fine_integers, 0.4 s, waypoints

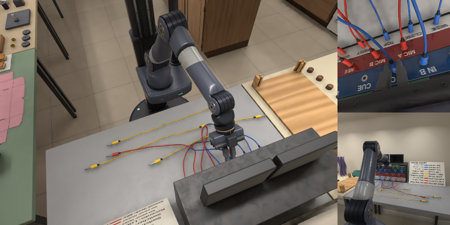R 712 63 153, 57 -1 -82, 2 100 0, 13. Base. Camera 927 -212 886, -56 16 -82, 36 93 -6
71223,6286,15323,298,25377,-39,1252,0,0,0

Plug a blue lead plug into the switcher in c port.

72740,6338,15400,301,25249,-14,0,-15,-1,0
